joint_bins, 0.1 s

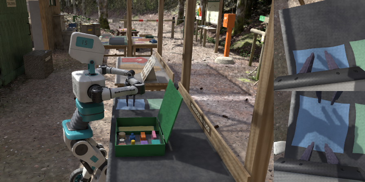R joints 92 7 -94 91 -91 74 -162, 434 89 38, 8 20 -98, 92 -39 -1, 46. L joints 89 44 -91 95 -102 95 -63, 515 275 39, 9 21 -97, 92 -39 0, 46. Torso joints 274. Base. Camera -371 -1861 903, 38 86 -33, 91 -40 1

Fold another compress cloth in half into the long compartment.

126 128 127 128 126 126 129 92 126 128 127 128 127 126 128 91 128 128 128 128
